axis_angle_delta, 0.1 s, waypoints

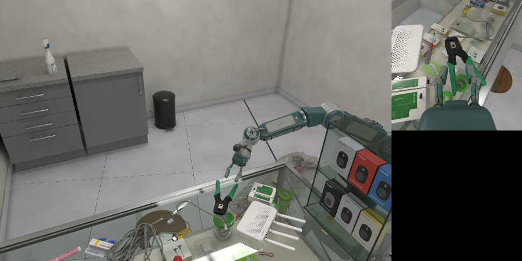R 803 -176 83, 75 34 -57, 43 -90 3, 34. Base. Camera 1461 579 937, -45 -71 -53, -84 54 0

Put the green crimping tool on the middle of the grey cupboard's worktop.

position: -0.6 1.1 -1.4; rotation: -0.01 0.47 0.88 7.4
